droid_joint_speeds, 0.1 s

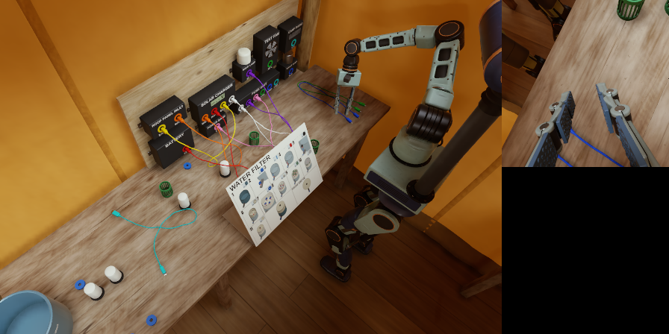R joints 73 72 65 101 -50 73 -119, 392 -151 109, -26 33 -90, 77 63 1, 34. Torso joints 420. Base. Camera -56 939 1229, 39 -41 -82, -72 -69 1

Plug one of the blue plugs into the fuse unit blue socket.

[-0.35, 0.29, -0.02, -0.66, -0.33, 0.82, -1.30, 0.75, -0.009, 0.000, 0.000, 0.00]
